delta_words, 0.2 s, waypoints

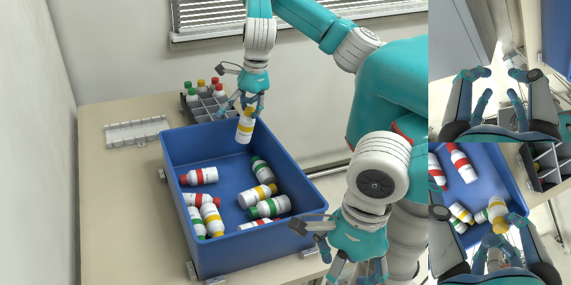R 91 490 795, -5 100 8, 85 0 53, 72, tips 0 -103 102, 19 0 127, 0 -17 79, -18 0 127. L 202 493 318, 2 100 0, -72 1 69, 43, tips 0 28 123, 28 0 123, 0 -28 123, -28 0 123. Base. Camera 693, -1 60 80, 100 1 0

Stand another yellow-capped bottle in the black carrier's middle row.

R left 10 up 39 away 24 ccw 5 tipright 1t500500500i492500497m500500500r508500497 L right 0 close 1t500500500i500500500m500500500r500500500 B500500500
